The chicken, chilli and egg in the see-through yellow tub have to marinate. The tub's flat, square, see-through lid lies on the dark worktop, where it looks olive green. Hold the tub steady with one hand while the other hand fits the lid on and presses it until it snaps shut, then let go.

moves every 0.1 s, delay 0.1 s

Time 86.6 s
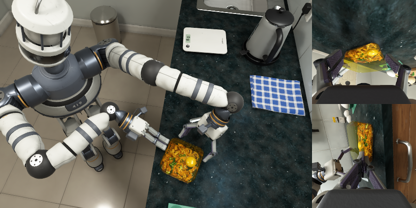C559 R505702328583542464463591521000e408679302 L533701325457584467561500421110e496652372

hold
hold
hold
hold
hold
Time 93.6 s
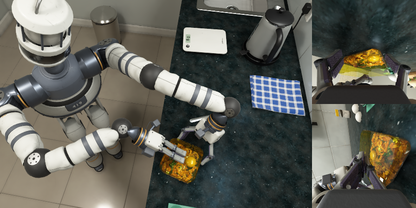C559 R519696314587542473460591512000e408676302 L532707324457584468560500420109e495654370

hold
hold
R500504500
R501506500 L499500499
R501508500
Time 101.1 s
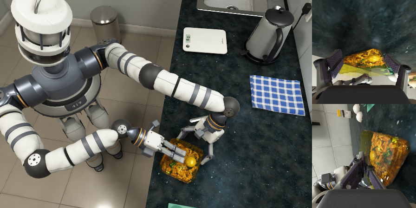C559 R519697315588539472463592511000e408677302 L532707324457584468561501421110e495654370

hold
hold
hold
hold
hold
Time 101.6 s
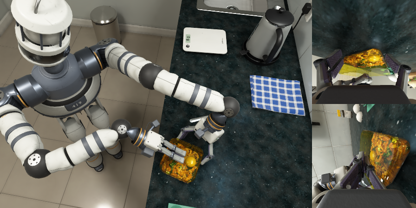C559 R519697315588539472463592511000e408677302 L532707324457584468561501421110e495654370

hold
hold
hold
hold
hold
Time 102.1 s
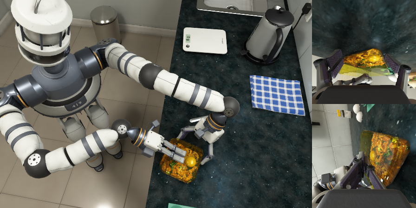C559 R519697315588539472463592511000e408677302 L532707324457584468561501421110e495654370

hold
hold
hold
hold
hold
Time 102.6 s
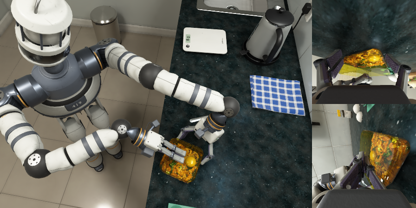C559 R519697315588539472463592511000e408677302 L532707324457584468561501421110e495654370

hold
hold
hold
hold
hold
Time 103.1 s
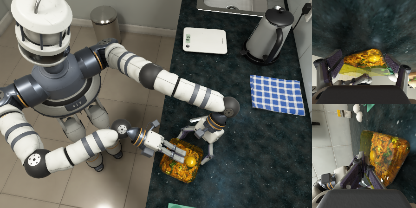C559 R519697315588539472463592511000e408677302 L532707324457584468561501421110e495654370

hold
hold
hold
R502510500 L500501498499501500503
R501501499
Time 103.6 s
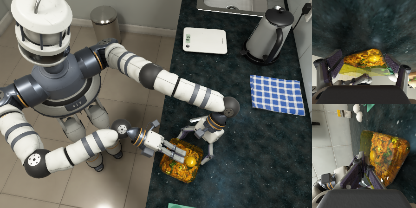C559 R519697315588539472463592511000e408677302 L532707324457584468561501421110e495654369

R501494499502497503500
R500488497501495502500 L500500498
R494488489500493501500
R489494479500492500500e479499484
R487500472500491500500e475503482
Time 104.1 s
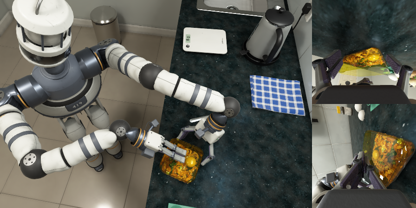C559 R518692312588542479459591509000e403673298 L532706324457584467561500420113e495653369

R485502470501490501500e474501482
R479504465500487501500
R474511461501485501500
R478518467501489500500
R487524480500495499500
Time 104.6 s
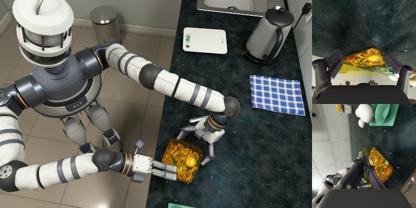C559 R508694294590543498457591501000e388673289 L532707324457584467561500420113e495653369

R496525495500498500500
R500520501
R502512504
R503506506
R502503505
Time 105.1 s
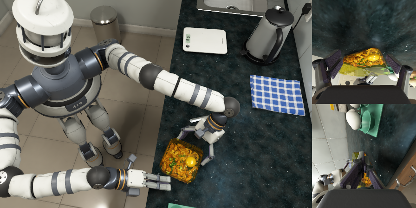C559 R507702293591542501458591499000e387677288 L532707324457584467561500420113e495653369

R502502504
R501502503
R502501504
hold
hold
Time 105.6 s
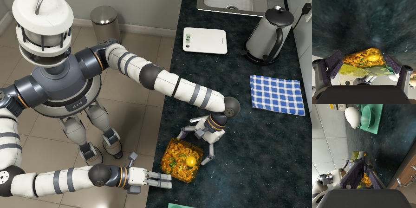C559 R507702294591542500458591499000e388677289 L532707324457584468560500420114e495653369

hold
hold
hold
hold
hold
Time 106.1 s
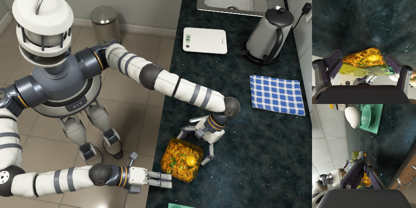C559 R507702294591542500458591500000e388677289 L532707324457584468560500420114e495654369

hold
hold
hold
hold
hold
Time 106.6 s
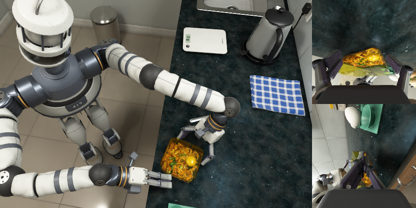C559 R507703294591542500458591500000e388678289 L532707324457584468560500420114e495654369

hold
hold
hold
hold
hold
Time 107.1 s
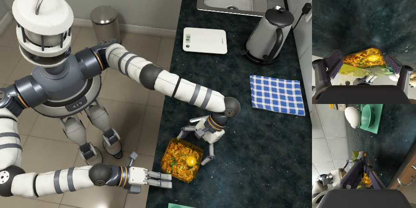C559 R507703294591542500458591500000e388678289 L532707324457584468560500420114e495654369

hold
hold
hold
hold
hold
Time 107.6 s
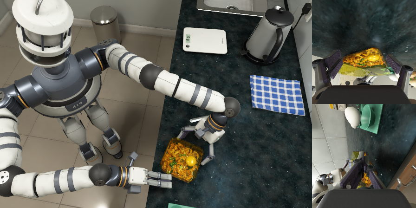C559 R507703294591542500458591500000e388678289 L532707324457584468560500420114e495654369

hold
hold
hold
hold
hold
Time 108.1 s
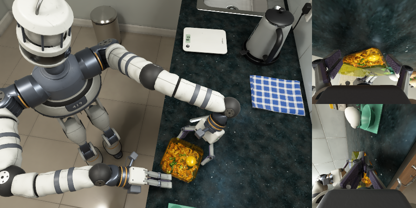C559 R507703294591542500458591500000e388678289 L532707324457584468560500420114e495654369

hold
hold
hold
hold
hold
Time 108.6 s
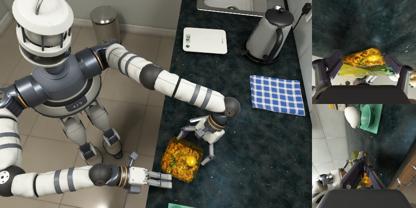C559 R507703294591542500458591500000e388678289 L532707324457584468560500420114e495654369

hold
hold
hold
hold
hold
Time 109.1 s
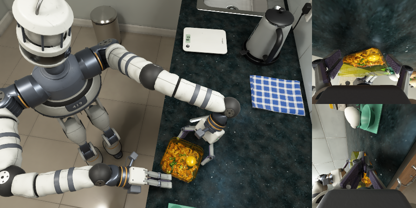C559 R507703294591542500458591500000e388678289 L532707324457584468560500420114e495654369

hold
hold
hold
hold
hold
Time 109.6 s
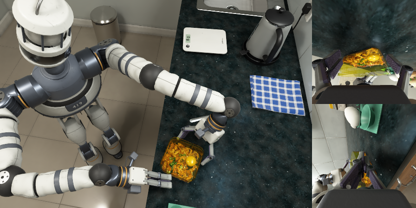C559 R507703294591542500458591500000e388678289 L532707324457584468560500420114e495654369

hold
hold
hold
hold
hold
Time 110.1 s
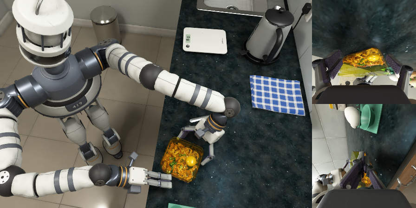C559 R507703294591542500458591500000e388678289 L532707324457584468560500420114e495654369

hold
hold
hold
hold
hold
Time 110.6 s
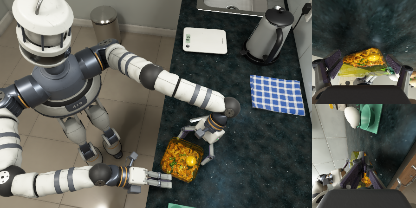C559 R507703294591542500458591500000e388678289 L532707324457584468560500420114e495654369

hold
hold
hold
hold
hold
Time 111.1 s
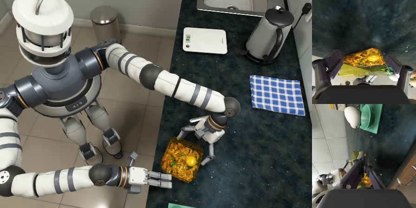C559 R507703294591542500458591500000e388678289 L532707324457584468560500420114e495654369

hold
hold
hold
hold
hold
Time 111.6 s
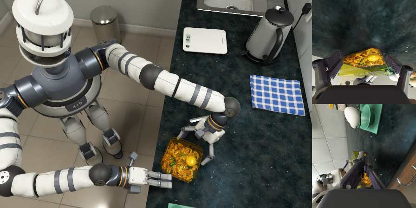C559 R507703294591542500458591500000e388678289 L532707324457584468560500420114e495654369

hold
hold
hold
hold
hold
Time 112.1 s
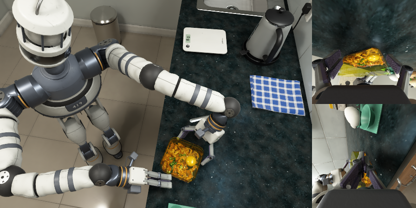C559 R507703294591542500458591500000e388678289 L532707324457584468560500420114e495654369

hold
hold
hold
hold
hold
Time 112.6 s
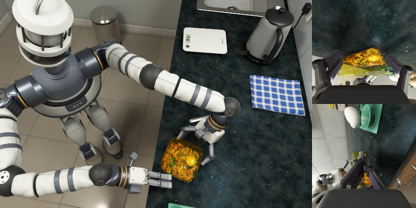C559 R507703294591542500458591500000e388678289 L532707324457584468560500420114e495654369

hold
hold
hold
hold
R499499498
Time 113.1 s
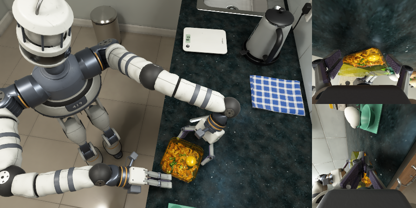C559 R507703294591542500458591500000e388678289 L532707324457584468560500420114e495654369

R498496495
R498480495500498500500
R501466501500496500500
R515469517500494500500
R531484533500493500500
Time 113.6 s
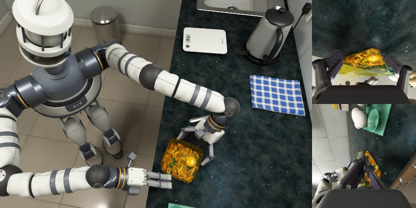C559 R507693294591542504458591498000e389672290 L532707324457584467560500420113e495653369

R542496540500494500500
R544501538500495500500
R541505534
R538506531
R528508522
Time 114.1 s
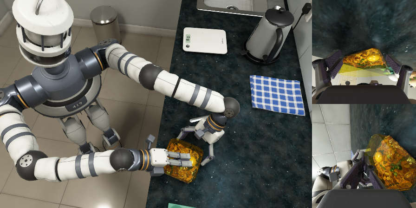C559 R528692312589543513457590494000e410673304 L532707324457584467561500420113e495653369

R517509513 L499500500
R507509505
R503509501 L498500500
R501508500
R501510500
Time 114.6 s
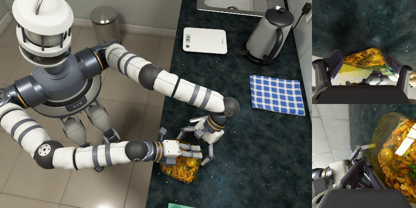C559 R534696318590542512458591495000e415675308 L531707324457584467561500420114e494653369

R501512500
R501514500
R501516500
R501517500
R501519500 L500500500
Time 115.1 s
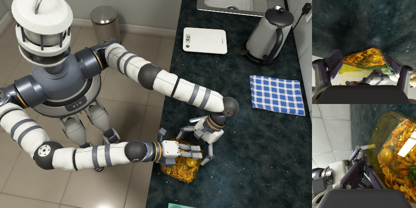C559 R534696318591539512461592495000e414676308 L531707324457584467561500421114e494653369

R502519500
R502519500 L500500500500501501497
hold
hold
hold
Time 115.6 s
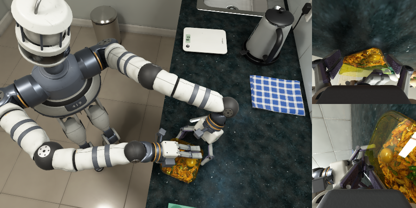C559 R534696318592538512462592495000e414677308 L531707324457584467561500421115e494653369

hold
hold
hold
hold
hold
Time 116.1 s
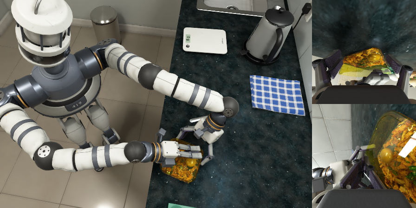C559 R534696318591539512462592495000e414677308 L531707324457584467561500421113e495653369

hold
hold
hold
hold
hold
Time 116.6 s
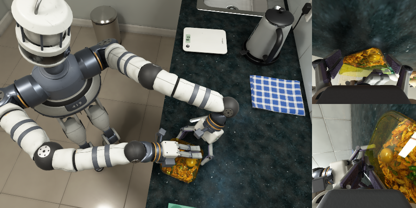C559 R534696318591539512462592495000e414676308 L531707324457584467561500421113e494653369

hold
hold
hold
hold
hold
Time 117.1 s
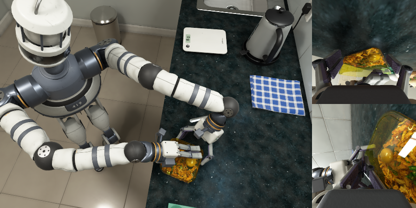C559 R534696318591539512462592495000e414676308 L531707324457584467561500421113e494653369

hold
hold
hold
hold
hold
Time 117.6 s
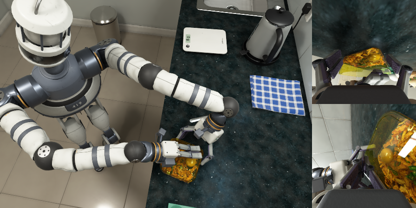C559 R534696318591539512462592495000e414676308 L531707324457584467561500421113e494653369

hold
hold
hold
hold
hold
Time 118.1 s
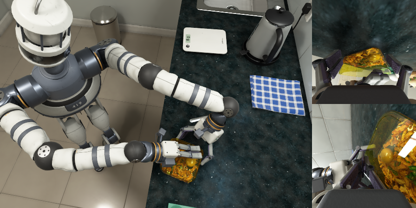C559 R534696318591539512461592495000e414676308 L531707324457584467561500421113e494653369

hold
hold
hold
hold
hold
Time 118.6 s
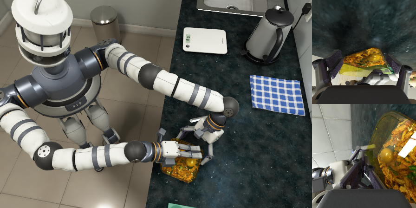C559 R534696318591539512461592495000e414676308 L531707324457584467561500421113e494653369

hold
hold
hold
hold
hold
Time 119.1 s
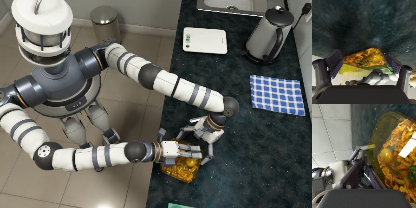C559 R534696318591539512461592495000e414676308 L531707324457584467561500421113e494653369

hold
hold
hold
hold
R502519499
